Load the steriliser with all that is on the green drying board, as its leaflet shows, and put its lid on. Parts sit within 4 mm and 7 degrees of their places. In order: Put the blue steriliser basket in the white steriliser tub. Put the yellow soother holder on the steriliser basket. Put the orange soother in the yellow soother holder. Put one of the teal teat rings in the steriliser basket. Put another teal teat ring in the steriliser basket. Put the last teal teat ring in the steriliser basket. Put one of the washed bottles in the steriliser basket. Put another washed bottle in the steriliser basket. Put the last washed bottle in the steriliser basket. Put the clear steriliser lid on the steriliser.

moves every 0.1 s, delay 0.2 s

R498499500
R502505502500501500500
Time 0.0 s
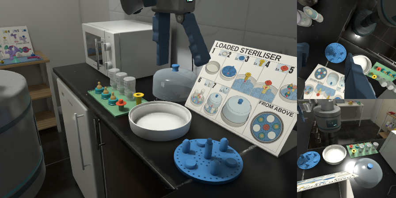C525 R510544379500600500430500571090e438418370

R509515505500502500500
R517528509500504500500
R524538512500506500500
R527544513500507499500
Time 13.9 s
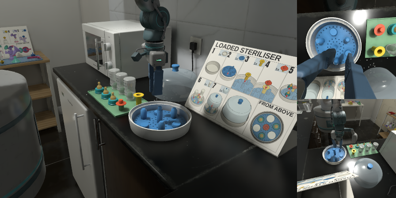C525 R504590457500600500485500599031e459450419

R480503547500519500500
R480508547501518500500
R482512545501517500500
R486517535501514500500
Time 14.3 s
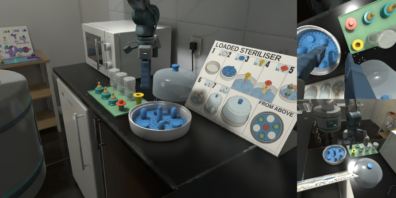C525 R496592478500600499512501599058e453456430

R490519523501510500500
R495514510501505500500
R498507502
hold
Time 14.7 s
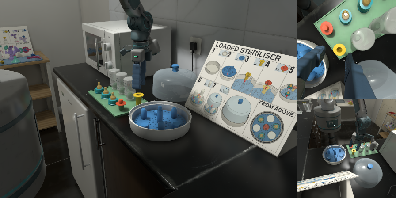C525 R491600489500600499527501596058e452465437

hold
hold
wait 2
R500499498
R501499498
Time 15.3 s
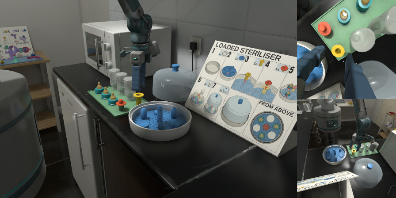C525 R491600489500600500527500596058e452465437

hold
hold
hold
R497513497
R496525495
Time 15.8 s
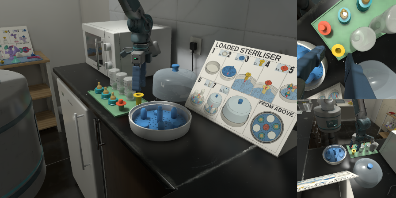C525 R492600489500600500527500596058e452465437

R496525494
R498513496
R498505496
R499502498
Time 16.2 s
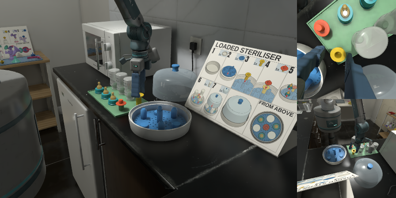C525 R491609487500600500527500596058e454470439

R500500499
hold
hold
R499499499500501500475
